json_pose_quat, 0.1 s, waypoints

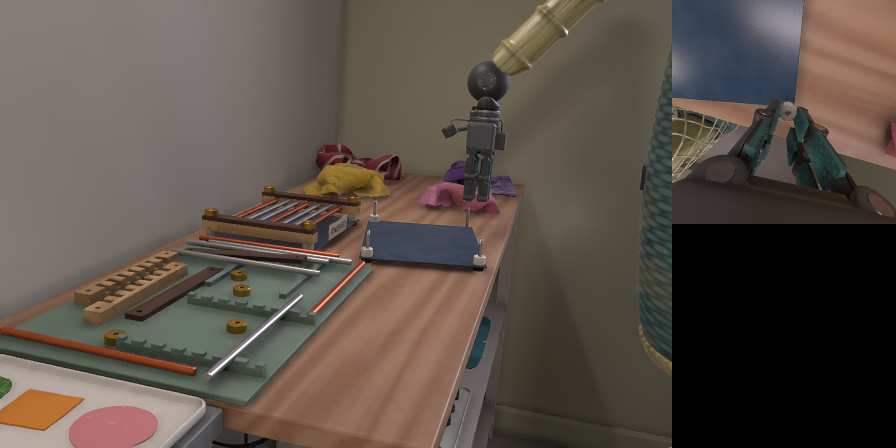R 555 -536 92, -1 8 -100, 16 -98 -8, 20. Base. Camera 147 862 366, 46 -86 -24, -88 -48 5
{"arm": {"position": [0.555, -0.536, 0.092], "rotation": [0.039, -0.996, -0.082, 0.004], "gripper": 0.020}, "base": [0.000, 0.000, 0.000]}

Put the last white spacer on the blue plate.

{"arm": {"position": [0.552, -0.536, 0.090], "rotation": [0.050, -0.995, -0.082, 0.003], "gripper": 0.012}, "base": [0.000, 0.000, 0.001]}
